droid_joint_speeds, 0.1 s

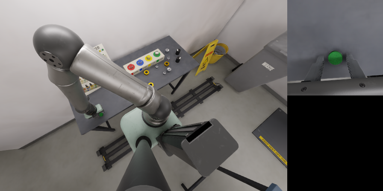R joints -38 42 18 125 -41 19 92, 274 329 20, 0 0 -100, 1 -100 0, 46. Torso joints 534. Base. Camera -20 120 755, 31 -20 -93, -53 -85 0

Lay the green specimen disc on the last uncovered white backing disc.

[-0.03, 0.04, -0.05, -0.01, -0.03, -0.05, 0.02, 0.58, 0.000, 0.000, 0.000, 0.00]
